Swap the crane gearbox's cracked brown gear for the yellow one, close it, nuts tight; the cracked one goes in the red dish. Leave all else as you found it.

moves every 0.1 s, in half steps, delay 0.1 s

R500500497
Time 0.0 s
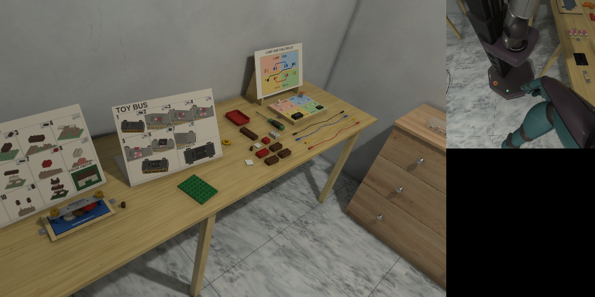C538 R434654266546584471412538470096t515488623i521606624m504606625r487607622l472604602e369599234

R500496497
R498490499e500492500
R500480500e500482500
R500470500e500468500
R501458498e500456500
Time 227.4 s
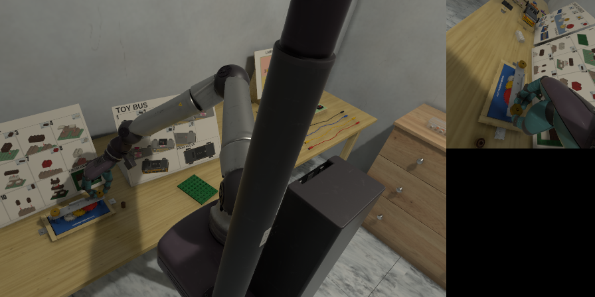C538 R425696428501600499411500454017t514532624i524564626m506562624r489543556l478541551e519593446

hold
R500500497502498501500t502506499i499496499m500499500
R498500496500496503500t500499500i499500500m500501500
R497500495500478503500t500498500i500502500m500502500e512544511
R498498496500452503500t501496500i500505500m500504500
R498498499502418501500t501490499i500510499m500510500r500499502l500499501
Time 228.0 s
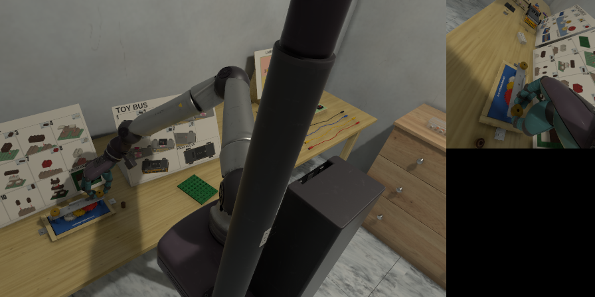C538 R424696428500600499414500450022t513528625i524566626m506564625r489543556l478541551e519594447

R499496502502388501500t502491499i500506499m500511500r501497504l501497503
R499498502502366501500t501494500i500503500m500506501r500498506l501498505
R500498500499354502500t500499500r500500504l500500504
R500498500499350502500r500500503l501500503
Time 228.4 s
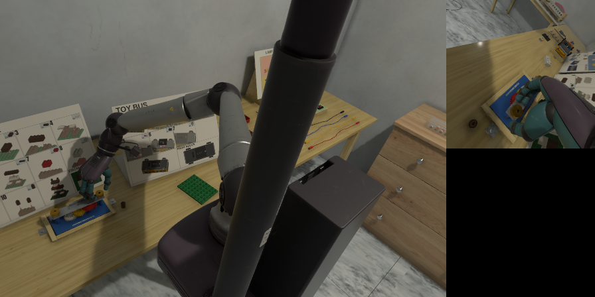C538 R424696428500600500455500411039t515519624i524573625m506574625r490540561l479539555e516608448

R500498497500348500500m500499500r500500502l501499502
R500498497500348500500r500500502l501499502
R498496499500348500500r500500502l500500502e364500439
R500496500501348498500r500500502
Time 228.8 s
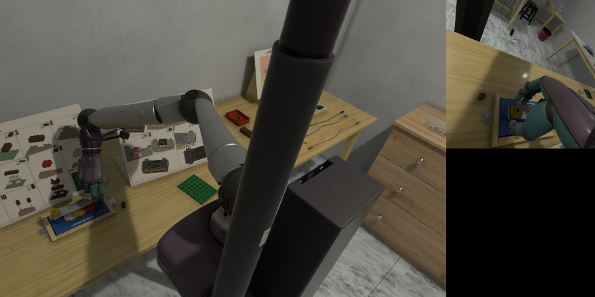C538 R424696428499600500533500406038t515520624i524573625m506573625r490541564l479538558e496614443

R500496500501348498500
R500498500503348500500
R500498500503348500500
R501498498503348500500
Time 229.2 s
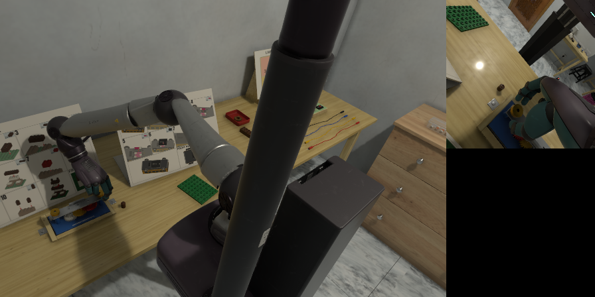C538 R424696428499600499591501458038t515520624i524573625m506573625r490541566l479539559e480612435

R501498498503348500500
R501498498503348500500
R500498497503348500500
R500498497503348500500
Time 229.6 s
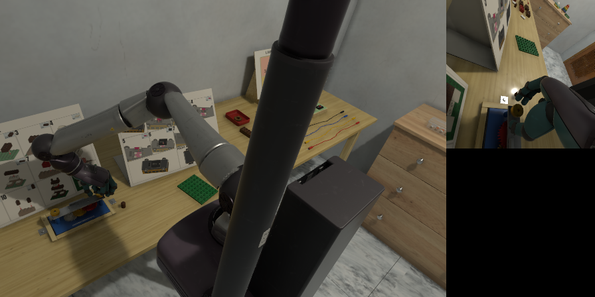C538 R424696428499600499589501545038t515520624i524573625m506573625r490541566l479539559e476602431

R503498497503348500500
R504498495500348500500
R505498497500350500500e561436522
R505498497500350500500
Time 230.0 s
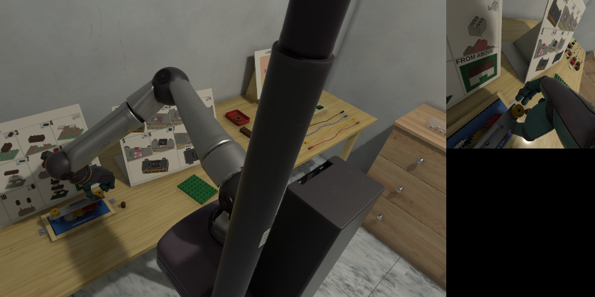C538 R424696428499600499538501592038t515520624i524573625m506573625r490541566l479539559e479594432

R505498497502350501500
R507498498502348501500e597446532
R507498498500348503500
R508498499500348503500
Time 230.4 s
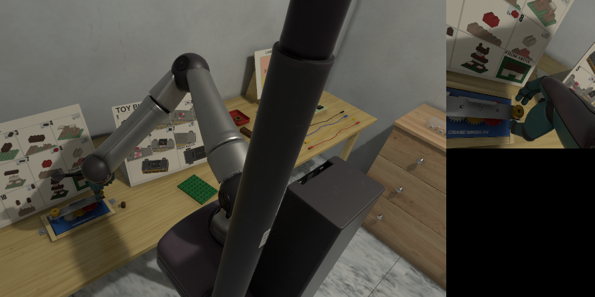C538 R424696428500600500460500592038t515520624i524573625m506573625r490541566l479539559e491584435

R507498501500350503500e593462518
R507498501500350503500
R506498502500350503500
R503496503500348503500
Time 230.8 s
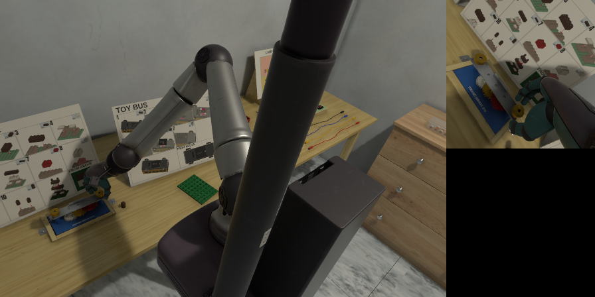C538 R424696428500600500406500535038t515520624i524573625m506573625r490541566l479539559e505578438

R500496503499348502500e475494489
R500496503500376500500
R503498503498420499500
R502498501
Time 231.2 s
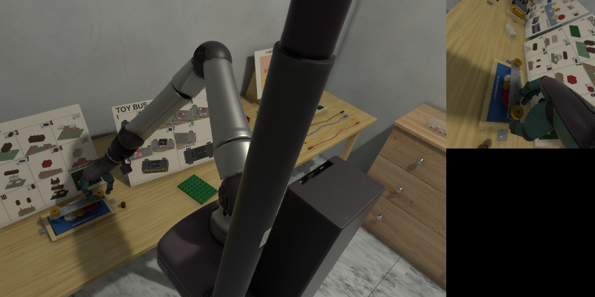C538 R424696428500600500408500461038t515520624i524573625m506573625r490541566l479539559e504575437

R502498501
hold
hold
Ri500499500m500498500
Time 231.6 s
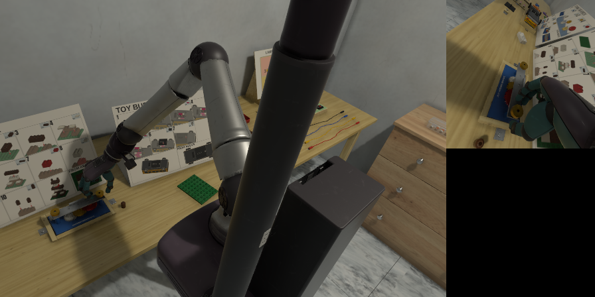C538 R424696428500600500412500452038t515520624i524573625m506573625r490541566l479539559e502576436

Rt500511500i500489500m500489500
R502496501t500505499i500497499m500497499
R502496501500502500500t500503500i500496500m500496500
Rt500503500i500495500m500496500
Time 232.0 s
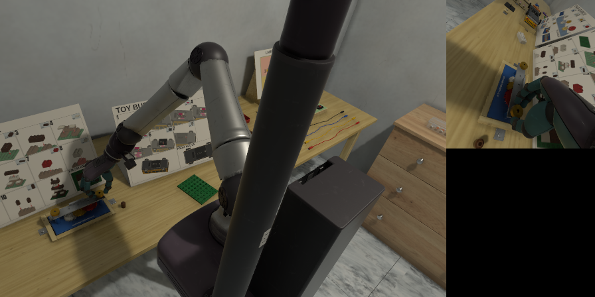C538 R424696428500600500412500452025t515527624i524567625m506567625r490541566l479539559e502576436

R503498500500504500500t500502500i500496500m500496500
Rt500503501i500496500m500496500
R503498500500508500500t500501500m500499500
R503498500500512500500t501508498i499494498m500496498r500500499l500500499
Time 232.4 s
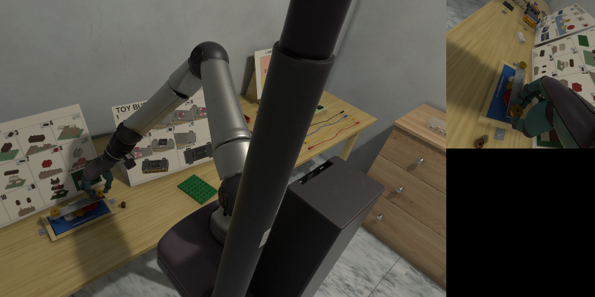C538 R424696428500600499412500453021t515528625i524564626m506563625r490541566l479539559e502576436

R504500498500526500500t502516495i499491497m500493497r500500497l501500497
R506500500500544500500t502519494i498490497m500491496
R506498500500578500500r500500497l501501497
R506498500500610500500i498489497m499491497r500500497l501501497
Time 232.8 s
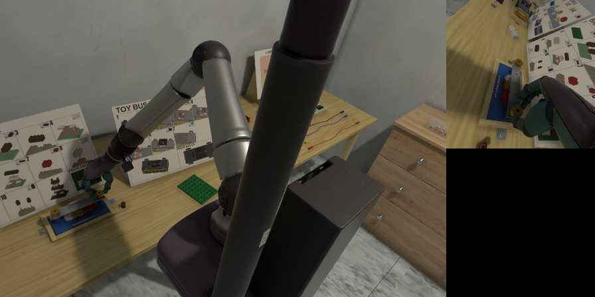C538 R424696428500600499406500467017t514530624i524563625m507562625r490541563l479539557e503575436

R506498500500634500500t504518495e527520518
R504498498500646500500r500500497l500500498
R505498497501650498500
R505498497501652498500t504518494i499490497m500493497r500501497l500500498e438544498
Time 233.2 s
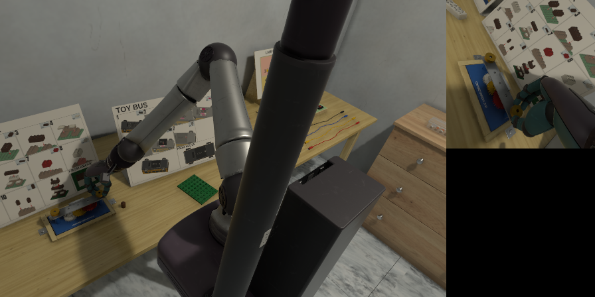C538 R424696428499600499406500534017t514530624i524562625m506560625r490541560l479540554e507576438

R504498495501652498500t503516495i499491497m500494497l500501498
R504498495501654498500t503515496r500501498e399550478
R502498494500654497500t503514496i498492498m500495498r500501498l500501499
R502500494500654497500t503513496l500501499
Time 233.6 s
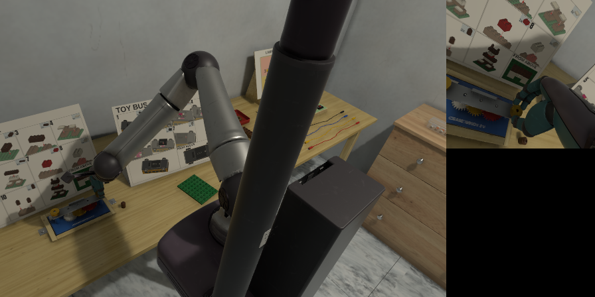C538 R424696429499600499460500592017t514530624i524562625m506561625r490542557l479541552e497583438

R501498496500652497500r499501499e409568471
R501498496500652497500t503512496i499493497m500496498l500501500
R500498497500652497500t504512497
R500498497500654497500t504513496r500501500
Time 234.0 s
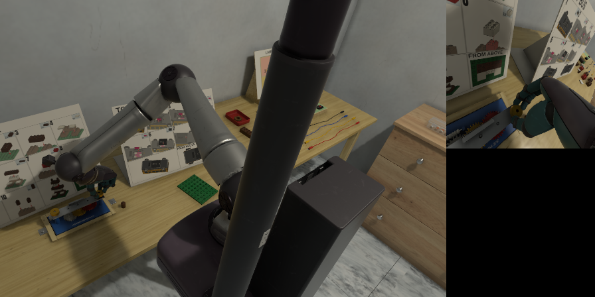C538 R424696428499600499538501592017t514529624i524562625m506561625r490542556l478542551e483592434

R498498499498654499500t504517495i498491498m499494498
R498498499498654499500t503519494i498490497m499493497
R500498500498654499500t503520494i498489497m500492497
R502498501498652499500i498488496
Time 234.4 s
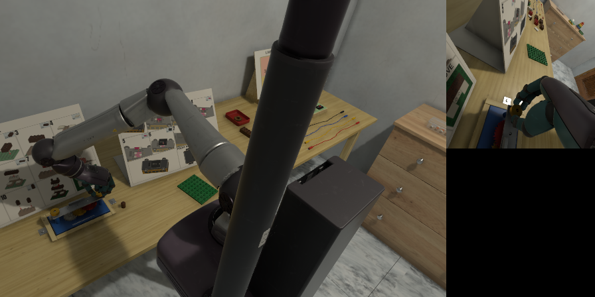C538 R424696428499600500594501535017t515530624i524562626m506561625r490543556l478542551e476602431

R502498501498652499500t504519494m500492497e523556520
R502498501497652500500
R502496501497652500500t504517495i498490497m499493498
R502496501497654500500t504516495
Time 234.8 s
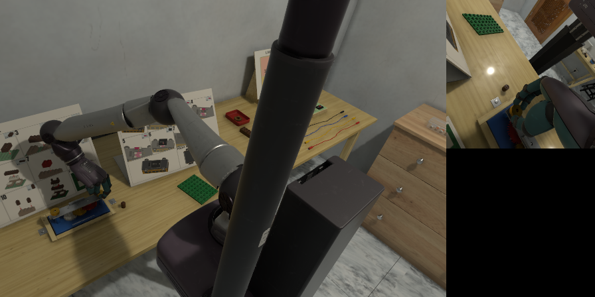C538 R424696428500600500585501448016t515530624i525562625m506560625r490543556l478542551e480612435

R502496501497654500500t504515496i498491497m500494498
R503496500497654500500t504514496m500495498
R503496500497654500500t503512497i498492498m500496498
R504496501499654502500t503511497i498493498m500497498
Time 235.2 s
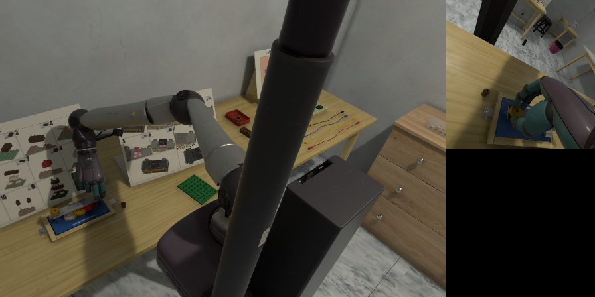C538 R424696428500600500531500405017t515529624i524562625m506560625r490543556l478542551e491614441

R504496501499654502500m500497499
R504496501499654502500t503510498i499494498m500497499
R506496502499654502500t503511497i499493498
R505496504499652502500t503512497m500496498
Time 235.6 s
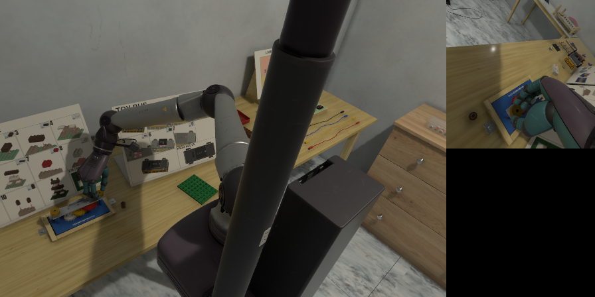C538 R424696428501600500453501412018t515529624i524562626m506561625r490543556l478542551e512610448

R504498501499648502500t503511497
R504502495499640502500
R504500495499610504500
R504498498500568506500t504513497i498492498
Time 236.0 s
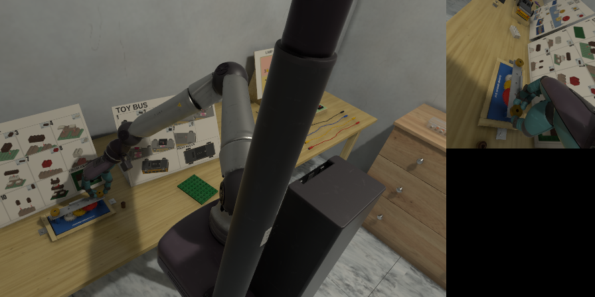C538 R424696428502600499405502470017t514529624i524562626m506560625r490543556l478542551e517591446

Rt505516496m500495499
hold
Rt504514496i499492497
Rt503511497i499492497m499496498
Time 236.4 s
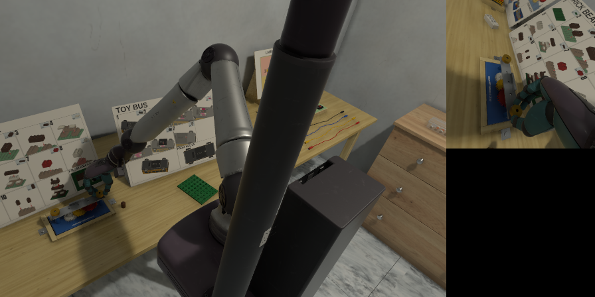C538 R424696429499600499400499491017t515530624i523563626m507561626r490543556l478542551e508577439

Rt503508498i499494498m500497499
R501498498t501504499i499497499m500499499
R503494500501496498500t501500500i500501500m501501500
R503494500501476498500t500498500i500503500m500503500
R503494500500448500500t500496500i500504500m500504500
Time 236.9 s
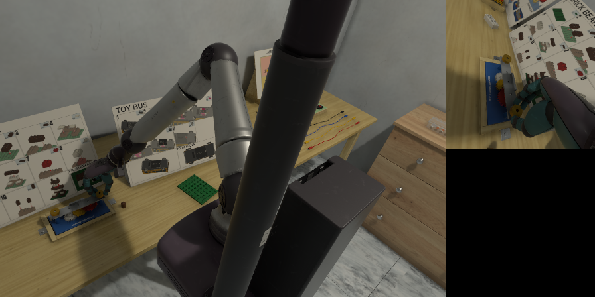C538 R424696429499600499400499491019t515528624i524563626m506561625r490543556l478542551e508577439

R503496500500414500500t500490500i499511500m500512500r500499502l500499501e596654566
R503496503500384503500i500508500m500512500r500500504l501498505
R502496504500362503500t500496500m500508500r500499504l500499503
R502496501500348503500t500501500m500501500r500497504l501499505
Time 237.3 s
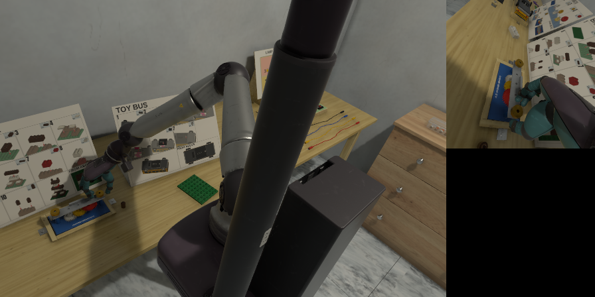C538 R424696428501600500410501456038t515520624i523573626m507572626r490542558l478541553e520594447

R501496498499342502500r500497504l501499504
R500498497499340502500t500501500i500499500m500498500r500498504
R500498497497338500500r500500502l500500502
R500498497498338499500r500500502
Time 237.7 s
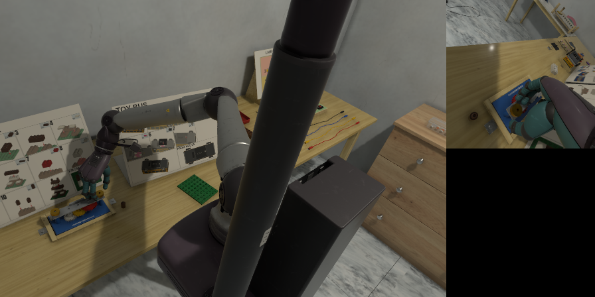C538 R424696429499600501470501405038t515521624i524573626m507573625r490539564l479539558e511613448

R500496497498338499500l500500501
R500496497501338498500r500501502
R500496497501338498500r500501501
R500496497503338500500
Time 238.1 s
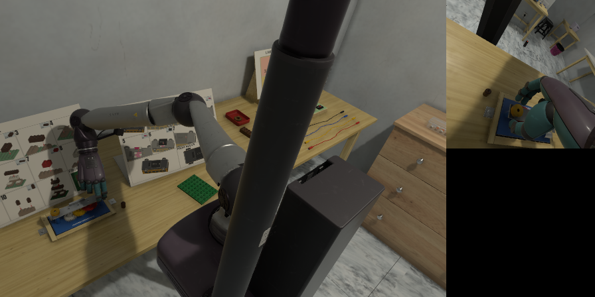C538 R424696429498600499552500415037t515521624i524573626m507573625r490540566l479539559e490615441

R501498498504338498500
R501498498503338500500
R500498497503338500500
R500498497503338500500
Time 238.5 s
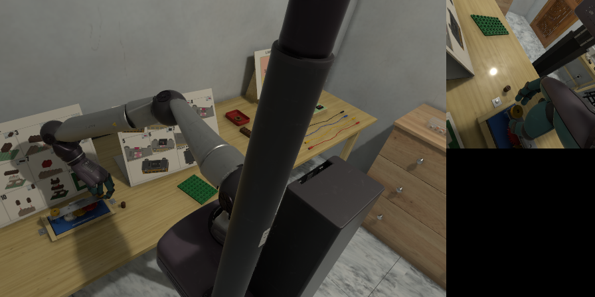C538 R424696428499600499599501483037t515521624i524572626m507573625r490540566l479539559e478611434

R500498497504338501500
R501496496504338501500
R503496497503338500500e539430513
R504496495503338500500
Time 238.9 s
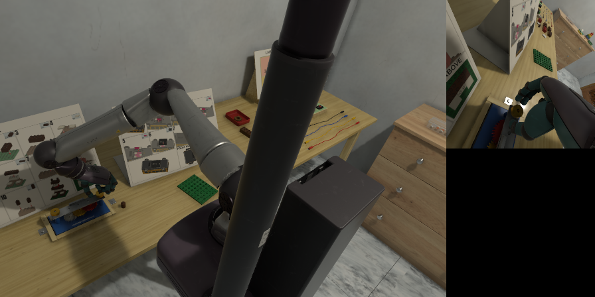C538 R424696428499600499577501564037t515521624i524572626m507573625r490540566l479539559e478600432

R505498497503338500500
R507498495502338501500e586434530
R507498495502338501500e600440532
R508498497500340500500e610446532
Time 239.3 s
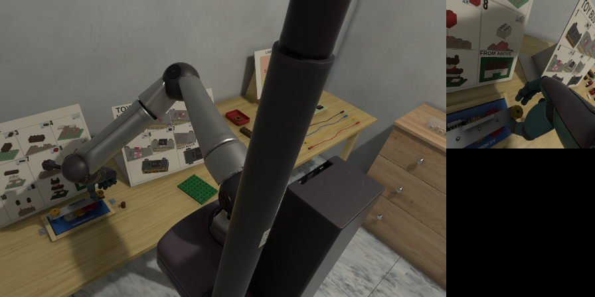C538 R424696428500600500502500600037t515521624i524572626m507573625r490540566l479539559e487590435

R507498498502340501500e612450527
R507498501500340503500
R507500501500338503500
R507498504499338502500
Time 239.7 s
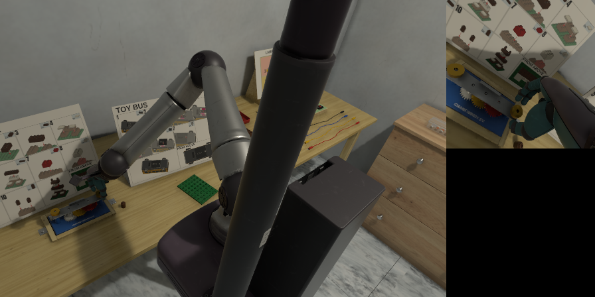C538 R424696428500600500426500567037t515521624i524572626m507573625r490540566l479539559e503582439

R503498503500338503500
R499496502499340502500
R500496500499368502500e457498486
R504498501498416499500
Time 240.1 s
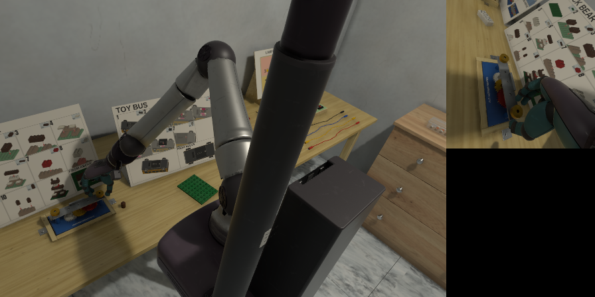C538 R424696428499600500401499487037t515521624i524572626m507573625r490540566l479539559e505575437

R506498502498458499500
hold
hold
hold
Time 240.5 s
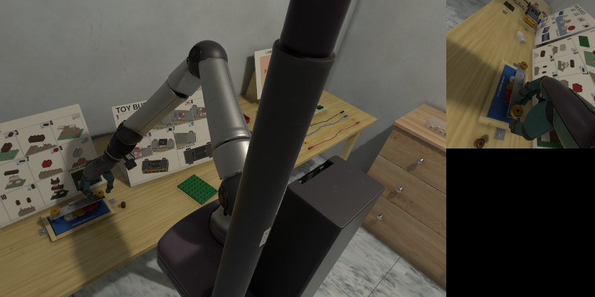C538 R424696428500600500412500452037t515521624i524572626m507573625r490540566l479539559e501575436

Rt500501500i500498500m500498500
Rt500511500i500494500m500489500
R500500500499502502500i500494500
Rt500505500i500494500m500494500
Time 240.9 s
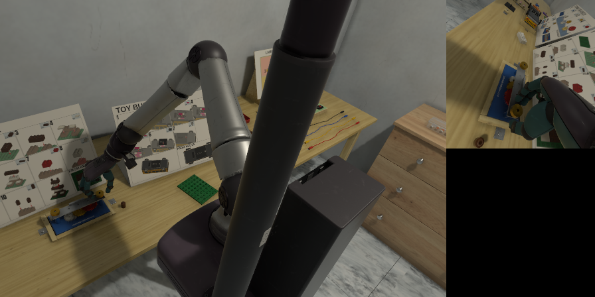C538 R424696428500600500412500452032t515523625i524570626m507569626r490540566l479539559e501575436

Ri500498499m500499499
R501500498500504500500t500507498i500496499m499496498r500500499l500500499
Rt501516495i499494498m499493497r500500497l500500497
R501498498500508500500t502520493i499491497m499491496l501500497
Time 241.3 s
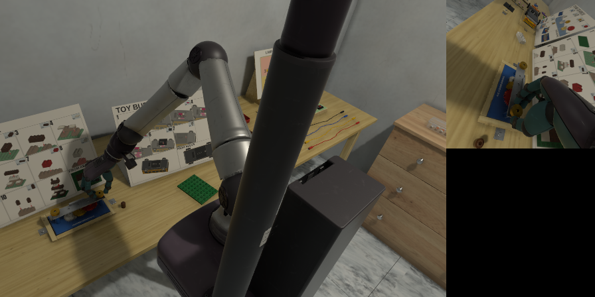C538 R424696428500600499412499453021t515528625i524565625m506564625r490540566l479539559e501576436

R501498498500512500500r500500497
R503498500500526500500t501518494m500490496r500500497l501501498
R506496500500544500500i498492498l501501498
R504496498500580500500r500500497l500500498
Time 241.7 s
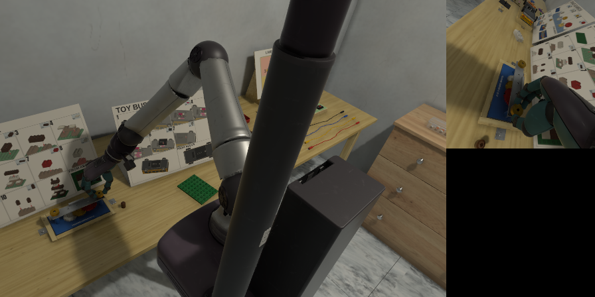C538 R424696428500600499409499458017t515531624i524564625m506563625r490540562l479540556e502575436

R504496498500614500500i498491498r500500497l500500498
R504498498501640498500
R507498498500654497500t503517495r500501497l500501498e513552527
R505498497500658497500
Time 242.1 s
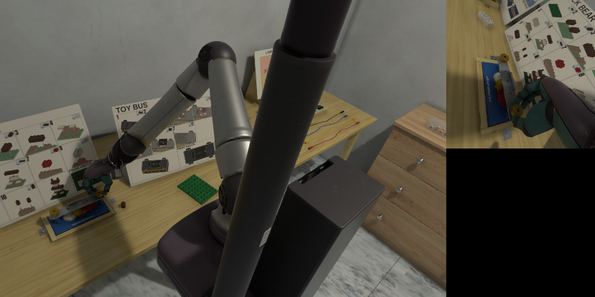C538 R424696428499600499400499507017t514531624i524563625m506563625r490540559l479540553e507576438

R505498497498660499500
R504498495501660498500t504518494m500491497r500501499l500501499e404560488
R504498495501662498500
R504498495503662497500
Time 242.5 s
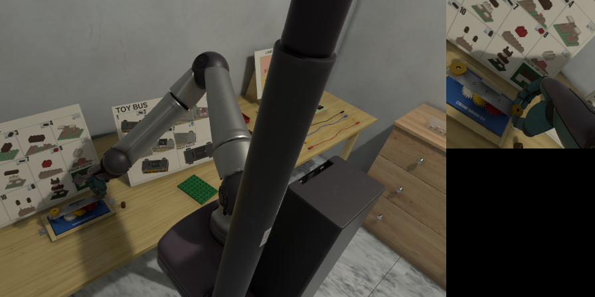C538 R424696428499600498439501579017t514531624i524563625m506562625r490541557l478541552e501584440

R502498494501662496500r499501499e394568466
R501498496500660497500
R501498496500660497500
R500498497500660497500
